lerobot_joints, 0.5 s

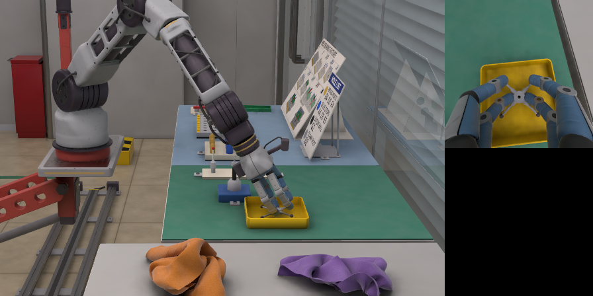R joints 51 46 85 41 34 13, 823 -509 916, 51 -5 -86, -9 -100 0, 33, tips 19 -25 146, 18 24 146, -18 17 148, -18 -17 148. Torso joints 399. Camera 639 -2116 1534, 3 96 -29, 100 -3 1
{"j1.pos": 50.6, "j2.pos": 45.7, "j3.pos": 84.9, "j4.pos": 41.3, "j5.pos": 33.6, "j6.pos": 12.7, "grip.pos": 26, "thumb_x.pos": 18.7, "thumb_y.pos": -24.6, "thumb_z.pos": 146.4, "index_x.pos": 18.4, "index_y.pos": 24.4, "index_z.pos": 146.5, "middle_x.pos": -18.4, "middle_y.pos": 16.9, "middle_z.pos": 148.0, "ring_x.pos": -18.4, "ring_y.pos": -16.7, "ring_z.pos": 147.9, "t1.pos": 398.6}

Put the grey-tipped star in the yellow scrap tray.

{"j1.pos": 50.6, "j2.pos": 46.0, "j3.pos": 85.1, "j4.pos": 41.9, "j5.pos": 33.1, "j6.pos": 11.9, "grip.pos": 27, "thumb_x.pos": 18.7, "thumb_y.pos": -25.6, "thumb_z.pos": 146.4, "index_x.pos": 18.4, "index_y.pos": 25.4, "index_z.pos": 146.5, "middle_x.pos": -18.4, "middle_y.pos": 18.0, "middle_z.pos": 148.0, "ring_x.pos": -18.4, "ring_y.pos": -17.7, "ring_z.pos": 147.9, "t1.pos": 398.6}
